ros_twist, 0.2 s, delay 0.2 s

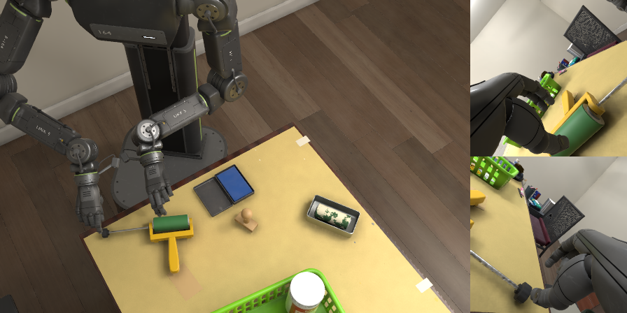R 529 -27 813, 32 14 -94, 91 24 34, 21, tips 12 16 104, 12 62 105, 6 36 62, -8 34 56, -18 33 50. L 459 125 823, 43 35 -84, -84 -20 -51, 44, tips 12 -11 105, 20 -68 105, 5 -68 106, -9 -34 55, -18 -33 49. Base. Camera 1068 397 2107, -52 -6 -85, -14 99 1

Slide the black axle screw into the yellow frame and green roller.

right_twist: {linear: {x: 0.000, y: 0.000, z: 0.000}, angular: {x: 0.00, y: 0.00, z: 0.00}}
right_gripper: {position: 0.021}
right_thumb: {thumb_x: 0.000, thumb_y: 0.000, thumb_z: 0.000}
right_index: {index_x: 0.000, index_y: 0.000, index_z: 0.000}
right_middle: {middle_x: 0.000, middle_y: 0.000, middle_z: 0.000}
right_ring: {ring_x: 0.000, ring_y: 0.000, ring_z: 0.000}
right_little: {little_x: 0.000, little_y: 0.000, little_z: 0.000}
left_twist: {linear: {x: 0.069, y: 0.038, z: 0.026}, angular: {x: 0.28, y: 0.29, z: -0.89}}
left_gripper: {position: 0.044}
left_thumb: {thumb_x: 0.000, thumb_y: 0.000, thumb_z: 0.000}
left_index: {index_x: 0.000, index_y: 0.000, index_z: 0.000}
left_middle: {middle_x: 0.000, middle_y: 0.000, middle_z: 0.000}
left_ring: {ring_x: 0.000, ring_y: 0.000, ring_z: 0.000}
left_little: {little_x: 0.000, little_y: 0.000, little_z: 0.000}
cmd_vel: {linear: {x: 0.000, y: 0.000}, angular: {z: 0.00}}
